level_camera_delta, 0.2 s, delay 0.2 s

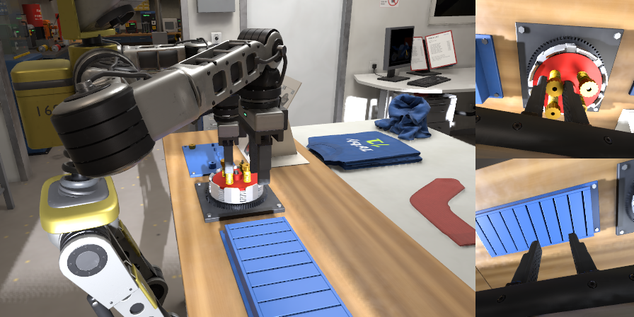R 34 266 597, 0 100 1, -23 0 97, 40. L -29 360 845, 0 100 -1, -6 1 100, 23. Base. Camera 468, -1 37 93, 100 2 0

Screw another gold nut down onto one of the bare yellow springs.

R500500500 L500502500500601500477 B500500500
